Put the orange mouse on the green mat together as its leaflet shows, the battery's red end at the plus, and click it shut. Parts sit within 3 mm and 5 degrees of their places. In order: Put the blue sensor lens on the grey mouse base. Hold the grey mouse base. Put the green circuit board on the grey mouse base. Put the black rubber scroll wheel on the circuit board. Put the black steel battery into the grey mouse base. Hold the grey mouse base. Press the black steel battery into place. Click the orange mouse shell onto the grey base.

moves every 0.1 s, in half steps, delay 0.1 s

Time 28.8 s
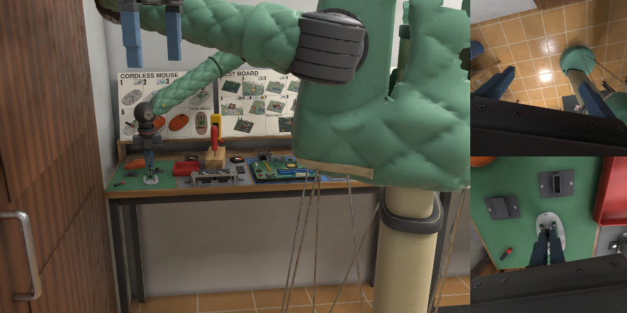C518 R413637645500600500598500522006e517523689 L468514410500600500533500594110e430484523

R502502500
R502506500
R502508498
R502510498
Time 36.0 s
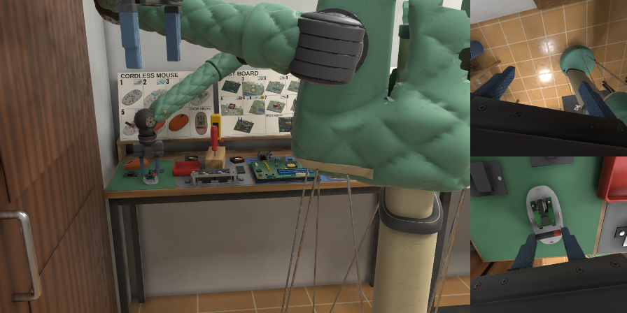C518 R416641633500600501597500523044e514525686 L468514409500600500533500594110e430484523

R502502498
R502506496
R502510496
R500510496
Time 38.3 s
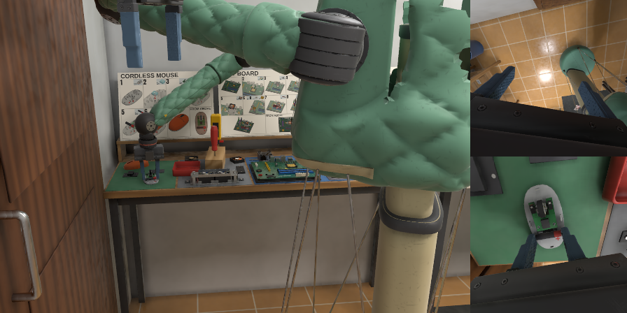C518 R416645633500600499597500524044e514528686 L468514410500600500533500594110e430484523

hold
R502496498502500500510
R502496498502502500509
hold
R500496498500500500500
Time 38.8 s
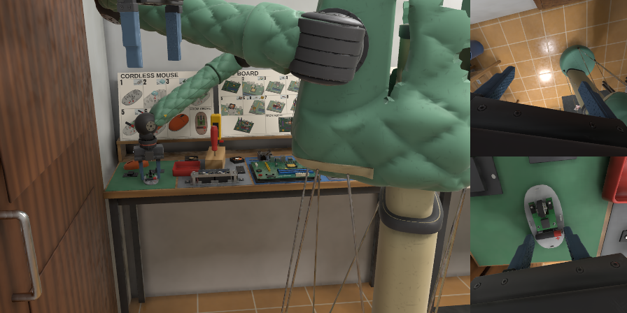C518 R416645633500600500597500523053e514528686 L468514410500600500533500594110e430484523

R502492498
R502484498
R502482498
R502484498
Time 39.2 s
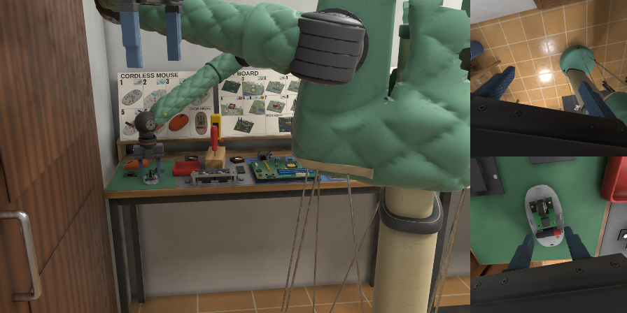C518 R416643633500600500597500523053e514527686 L468514410500600500533500594110e430484524

R502490498500498500500
hold
hold
R502498498500500500472
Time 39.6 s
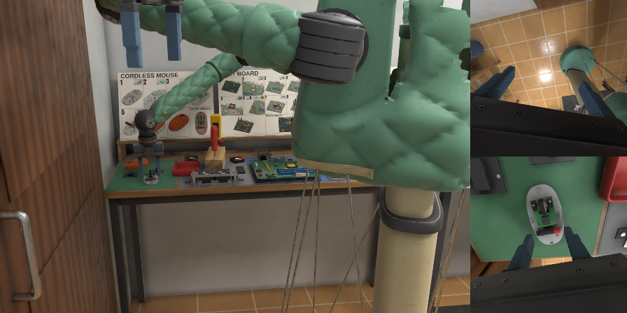C518 R416642633500600500597500524053e514526686 L468514410500600500533500594110e430484523

hold
hold
hold
hold
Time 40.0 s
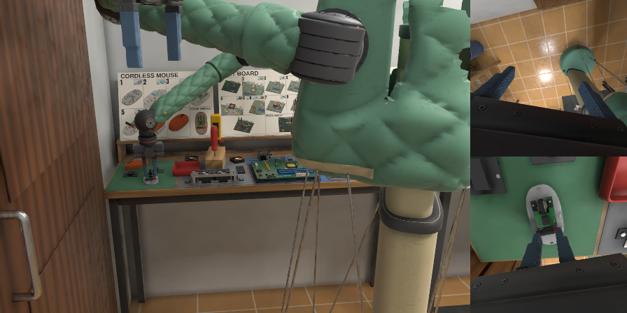C518 R416642633500600500597500524025e514526686 L468514410500600500533500594110e430484524

R502502498
R502508498
R502508498
R500506498
R502508498
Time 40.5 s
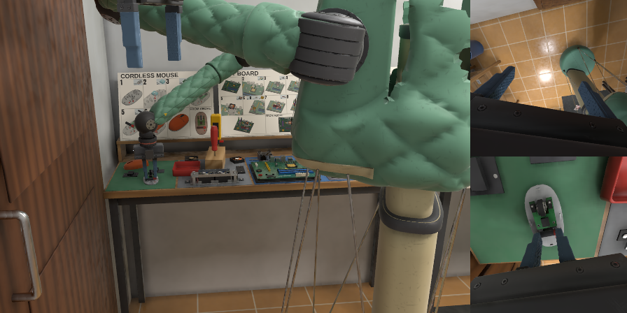C518 R416644633500600500597500524025e514527686 L468514410500600500533500594110e430484524

R502508498
hold
hold
hold
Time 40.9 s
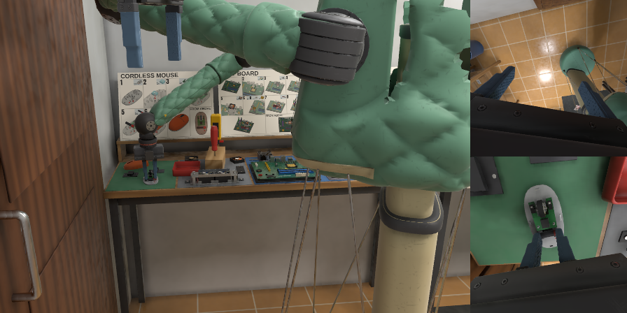C518 R416645633500600500597500524025e514528686 L468514409500600500533500594110e431484524

R502492498
R500478500500502500540
R495454508500510500540e494482498
R490438523500520500540
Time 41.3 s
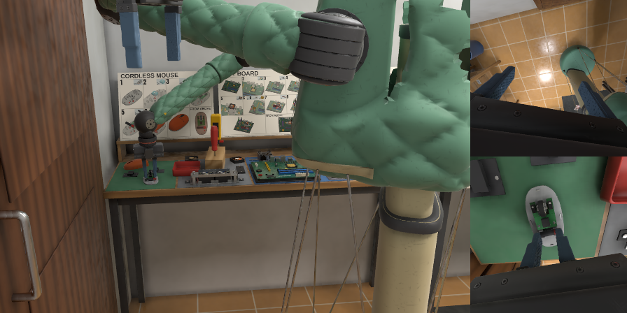C518 R416642634500600500597500522030e514527686 L468514410500600500533500594110e431484524

R477450546502536500535
R467472566502554500500
R458486581500566500500
R454494587500568500500
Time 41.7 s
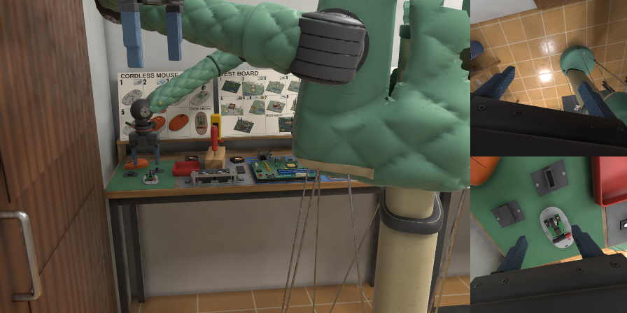C518 R409633646500600500599500490076e516523688 L468514409500600500533500594110e430484523

R452498590500570500500e475516482
R454496587502570502500e468514478
R457494579502564502500e466520476
R461496571502558502500e462526473
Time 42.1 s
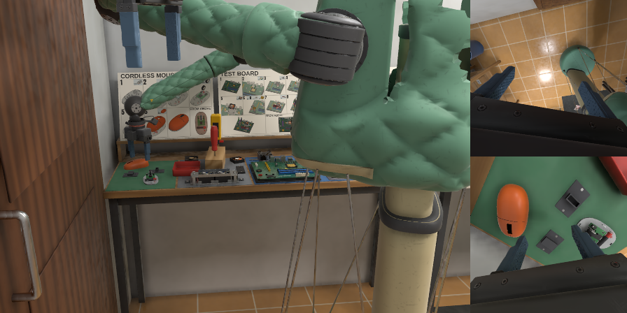C518 R399633666500600500580500440076e514524686 L468514410500600500533500594110e430484523

R468504560502550500500e460528469
R472508556500544500500
R482516535502528502500
R493518515502514502500
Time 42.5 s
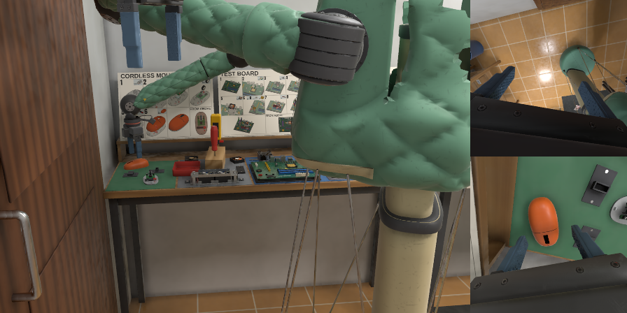C518 R391635679500600499554499416076e509527683 L468514410500600500533500594110e430483523

R500510500
hold
hold
hold
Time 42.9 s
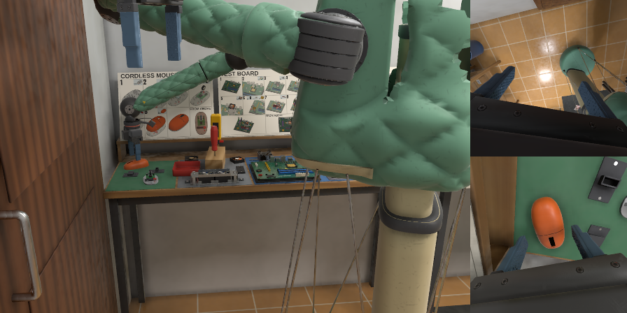C518 R391638680500600500551500414076e508529682 L468514410500600500533500594110e430483523

R504508498500498500500
R506518500
R504524498
R502524496
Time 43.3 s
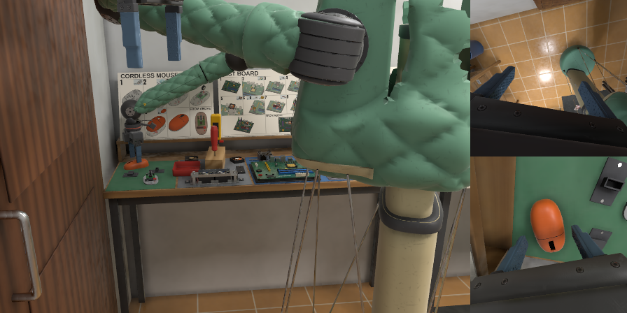C518 R391642680500600500552500414076e507532681 L468514410500600500533500594110e430484523

R502524496
R502520498
R502512498
R502504498
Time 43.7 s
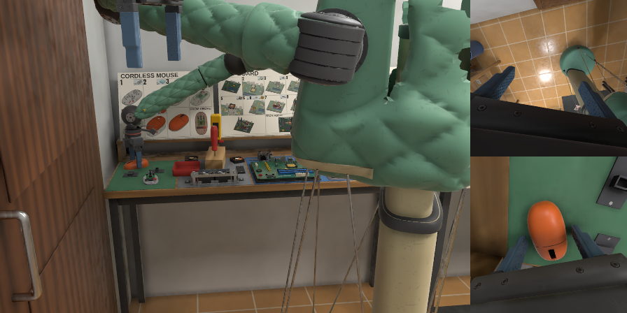C518 R391647680500600500552500414076e507534680 L468514410500600500533500594110e430483523

R502500498
hold
R502496498500500500465
hold
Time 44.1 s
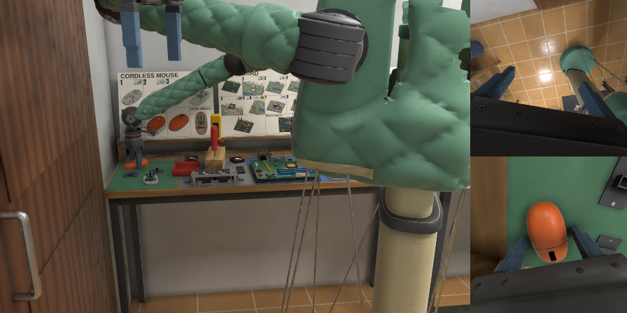C518 R391648680500600500552500414076e506535679 L468514410500600500533500594110e430483523

hold
hold
hold
hold
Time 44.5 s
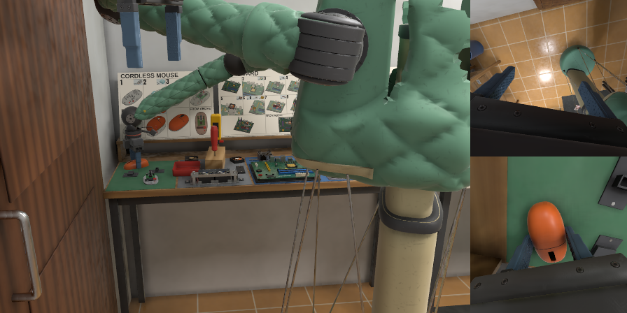C518 R391648680500600500552500414055e506535679 L468514410500600500533500594110e430484523

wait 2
R502482498
R504466496502502500500
R507442485500512500500
R512428473500528500500
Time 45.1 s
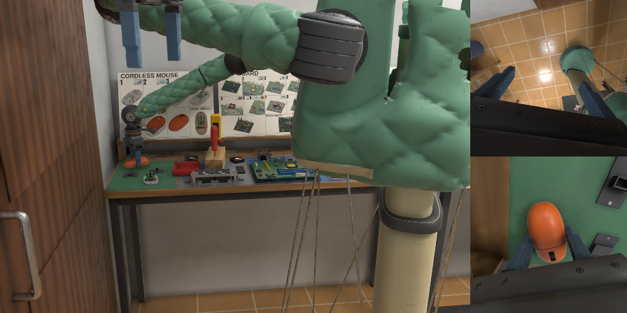C518 R392645680500600500551500414054e507533680 L468514410500600500533500594110e430483523

R523440454500552500500e500470506
R530464440500572500500e496480502
R531484432500580498500e498490498
R533494432500580498500e494502496
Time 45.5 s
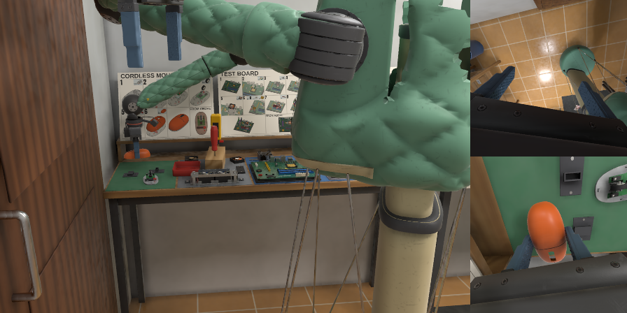C518 R397633669499600500509500400054e512524685 L468514409500600500533500594110e430484523

R533496432500580500500e494500496
R533496432500582500500e492498495
R531496432498580500500
R533498432500578500500
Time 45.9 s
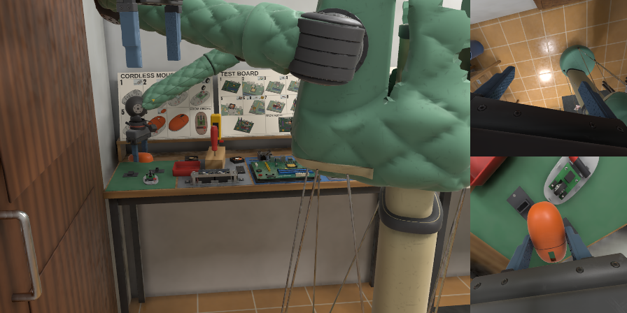C518 R403633657500600500456500410054e514521686 L468514410500600500533500594110e430484523

R531498434500578498500
R528498440500572498500
R526504442500568500500e487508491
R525510450500558500500e481510487
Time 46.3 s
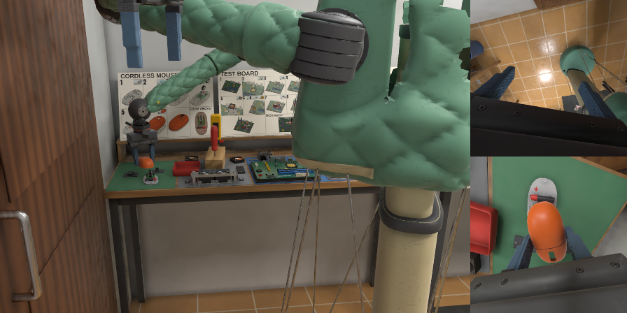C518 R409633643500600500414500449054e514521687 L468514409500600500533500594110e430484523

R516516467500538500500
R507520483500516500500
R504514494500504500500
hold
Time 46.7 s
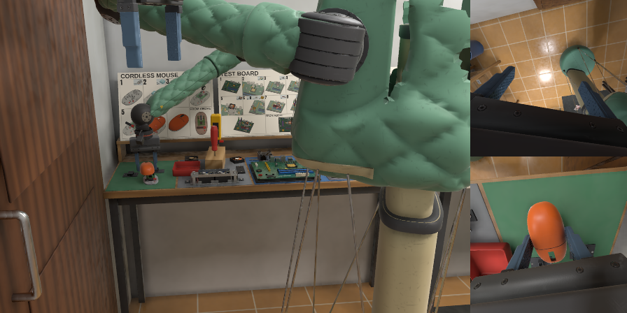C518 R412637636500600500403500476054e513522686 L468514410500600500533500594110e430484524

hold
R504496498500500500500
hold
hold
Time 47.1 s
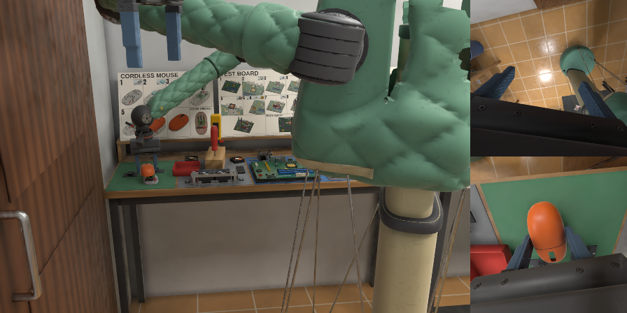C518 R413638636500600500403500477054e513523686 L468514410500600500533500594110e430484523

R506504506
R513510513500502500500
R513514511
R508516505
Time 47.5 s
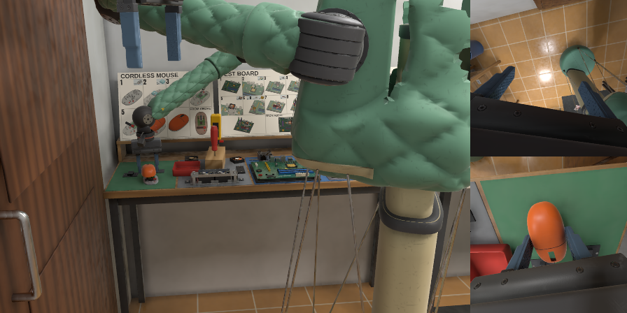C518 R414639637500600500403500477055e514523687 L468514409500600500533500594110e431484524

R504516502
R500514500
R500512498
R502512496
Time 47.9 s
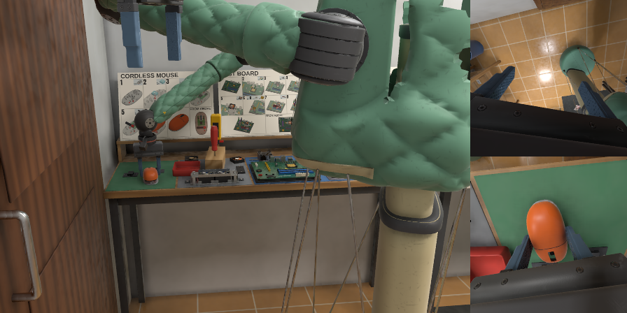C518 R414644638500600500403500478057e514526686 L468514410500600500533500594110e430484523

R504510496
R504508496
R502508496
hold
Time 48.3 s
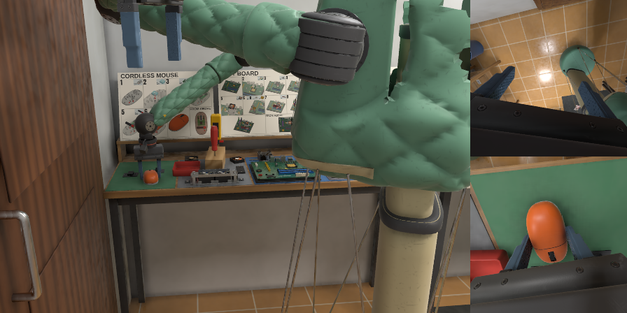C518 R415646638500600500403500478057e514527686 L468514410500600500533500594110e430484524

hold
R502508498
R502516498
R502522498
R502524498
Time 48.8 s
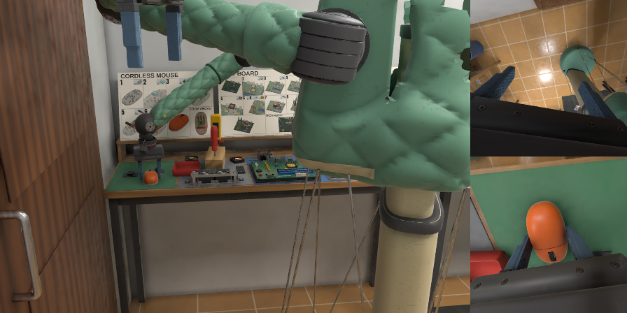C518 R415647638500600500403500478058e514528686 L468514409500600500533500594110e431484524

R502526498
R502524498
R502512498
R502500498e492500495
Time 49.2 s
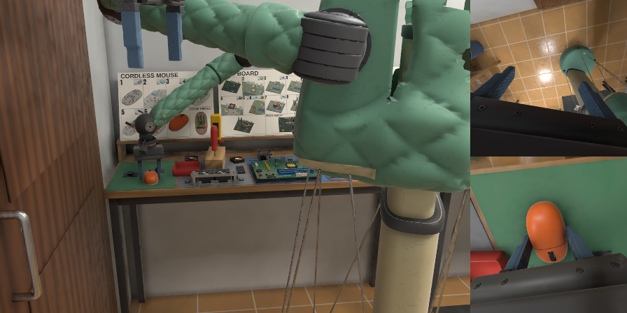C518 R415647638500600500403500478058e513528685 L468514409500600500533500594110e431484524

R502488498
R502476498
R504468496
R504470496
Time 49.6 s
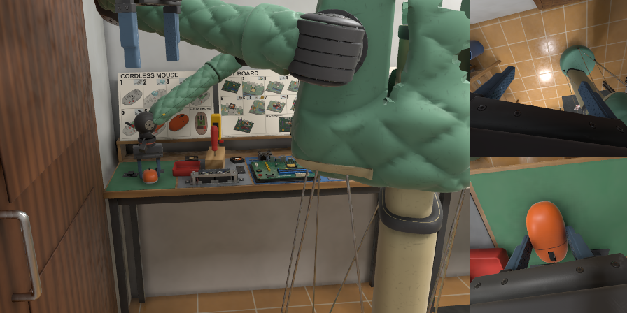C518 R414644639500600500403500478058e514526686 L467514410501600500533500594110e431484524

hold
R502492498
hold
hold
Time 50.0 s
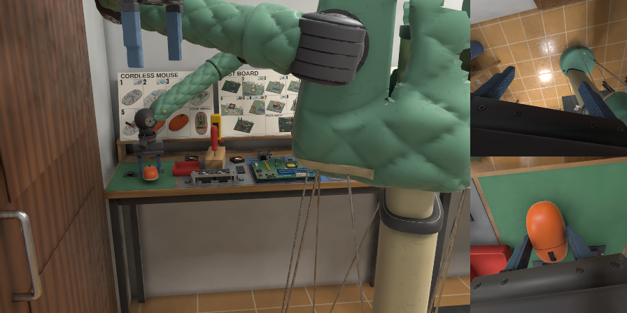C518 R415642638500600500403500478058e515524687 L468514409500600500533500594110e431484523

hold
hold
hold
R502504498
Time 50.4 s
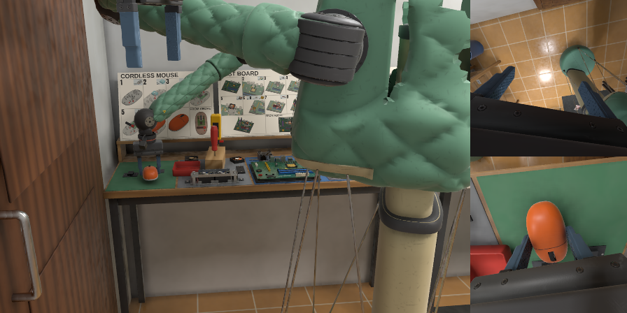C518 R415642638500600500403500478058e515524687 L468514410500600500533500594110e431484523

R502512498
R502516498
R502514498
R502510498
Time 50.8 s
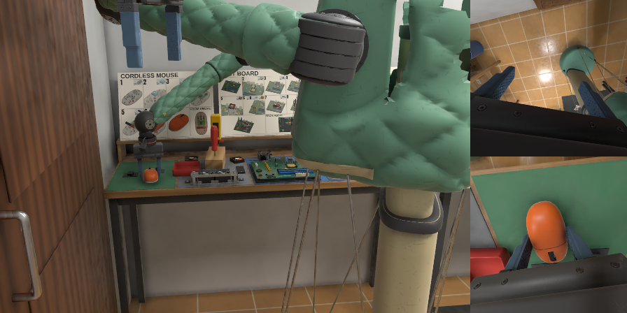C518 R415645638500600500403500478058e514526686 L468514410500600500533500594110e431484523

R502506498500500500512
hold
R502498496
hold
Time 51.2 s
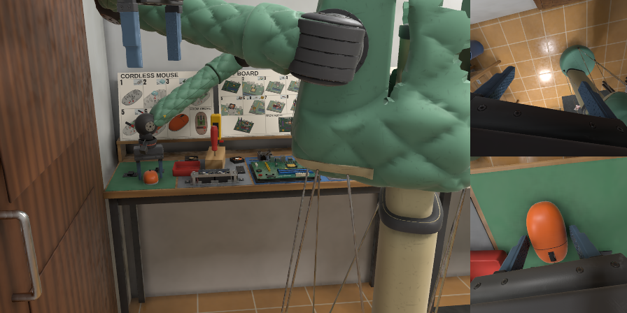C518 R415647638500600500403500478070e514527686 L468514410500600500533500594110e431484523

R502496498
R502484498
R500468498
R502444496
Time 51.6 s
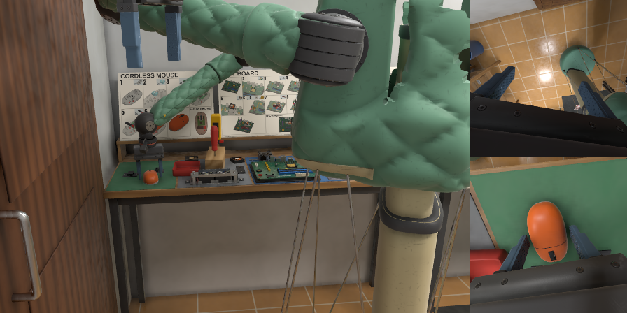C518 R415645638500600500403500478070e514527686 L468514410500600500533500594110e431484523

R503424492e498466502
R504412472
R506416449
R505432433500500500500
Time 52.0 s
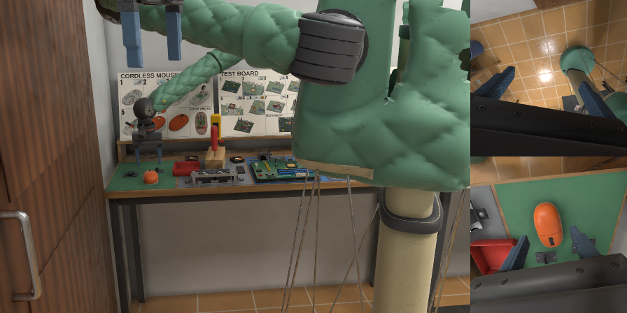C518 R415629634500600500403500478070e516519688 L468514410500600500533500594110e430484523

R505448429
R506468445
R504480468
R503490486
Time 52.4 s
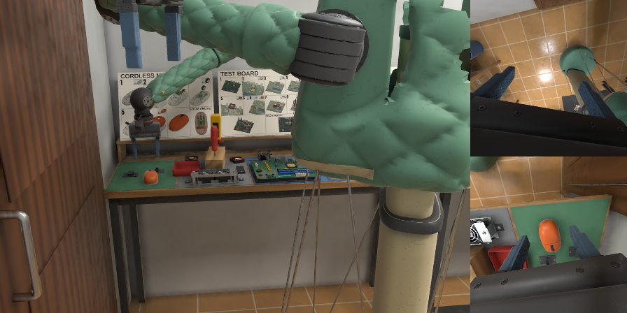C518 R416619622500600500403500478070e514514687 L468514409500600500533500594110e431484524

hold
R502496498
hold
hold
hold
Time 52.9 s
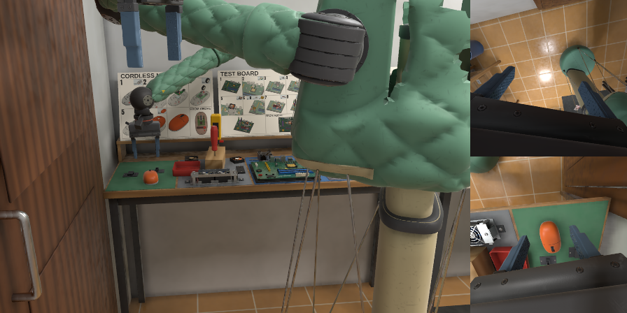C518 R416619621500600500403500478070e513514686 L468514410500600500533500594110e431484524

hold
hold
hold
hold
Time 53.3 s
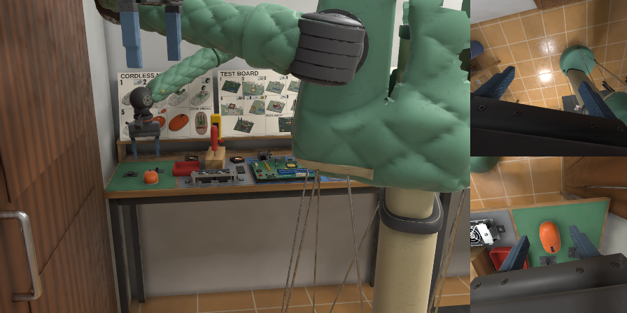C518 R416619621500600500403500478070e513514686 L468514410500600500533500594110e431484524

hold
hold
hold
hold
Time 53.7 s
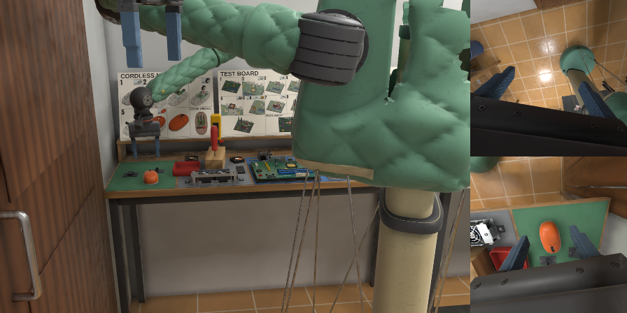C518 R416619621500600500403500478070e513514686 L468514410500600500533500594110e431484524

done
